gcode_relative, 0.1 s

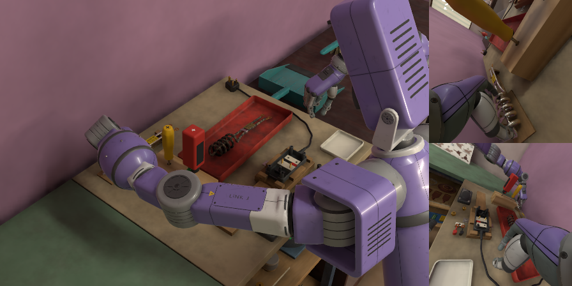R 464 -209 963, -1 1 -100, 32 95 0, 9, tips 15 30 124, 15 63 125, 6 44 75, -10 41 66. L 711 302 894, 42 12 -90, -21 98 3, 47, tips 15 -5 124, 16 -88 125, 6 -45 63, -10 -42 56. Base. Camera -335 856 1926, 58 -50 -64, -64 -77 2

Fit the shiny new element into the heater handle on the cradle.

T1 G91 G1 X0.0 Y0.0 Z0.0 A0.0 B0.0 C0.0 S9.3
T2 G91 G1 X0.1 Y0.0 Z0.7 A0.0 B0.0 C0.0 S31.3
